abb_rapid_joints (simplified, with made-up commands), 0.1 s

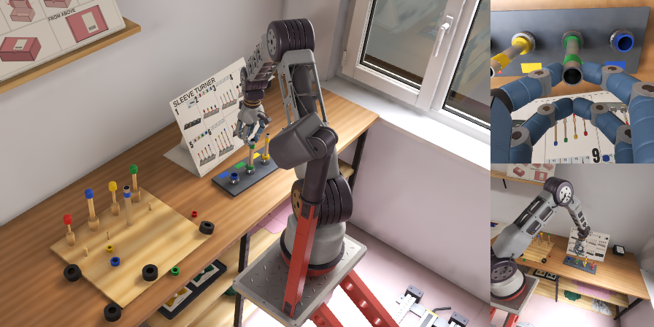R joints 34 44 99 0 37 -119, 731 -327 162, 0 0 -100, 9 100 0, 12, tips 18 -13 146, 18 15 146, -18 6 143, -18 -5 143. Torso joints 475. Base. Camera -217 962 1425, 45 -61 -65, -77 -64 6
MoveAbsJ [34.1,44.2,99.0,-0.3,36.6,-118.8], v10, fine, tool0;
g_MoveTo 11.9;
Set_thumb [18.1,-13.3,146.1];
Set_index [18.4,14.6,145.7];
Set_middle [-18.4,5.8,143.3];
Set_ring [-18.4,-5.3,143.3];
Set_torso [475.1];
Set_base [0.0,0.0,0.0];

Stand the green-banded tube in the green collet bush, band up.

MoveAbsJ [34.1,44.6,99.0,-0.3,36.1,-118.8], v40, fine, tool0;
g_MoveTo 0.2;
Set_thumb [18.1,-14.3,146.1];
Set_index [18.4,15.7,145.7];
Set_middle [-18.4,6.8,143.3];
Set_ring [-18.4,-6.3,143.4];
Set_base [0.0,-0.1,0.0];
